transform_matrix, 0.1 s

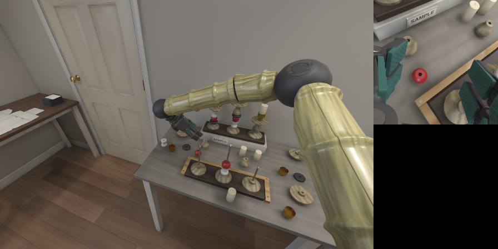R 762 126 202, 38 -57 -73, -83 -56 1, 76. Base. Camera 136 21 695, 79 19 -58, 23 -97 0
matrix: 0.414 -0.826 0.382 0.762 -0.601 -0.564 -0.567 0.126 0.684 0.005 -0.730 0.202; gripper: 0.076
base: 0.000 0.000 0.000

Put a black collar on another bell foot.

matrix: 0.365 -0.869 0.333 0.794 -0.636 -0.494 -0.593 0.150 0.680 0.004 -0.733 0.152
